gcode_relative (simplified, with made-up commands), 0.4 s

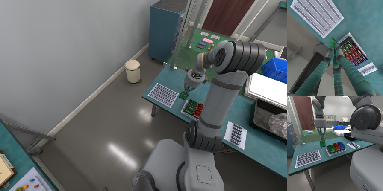R 519 195 936, 0 0 -100, 100 0 0, 5. Base. Camera -2 207 1585, 45 30 -84, 56 -83 0

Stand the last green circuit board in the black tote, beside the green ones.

G91 G1 X42.3 Y-71.7 Z-10.6 A0.0 B0.0 C0.0 S0.0
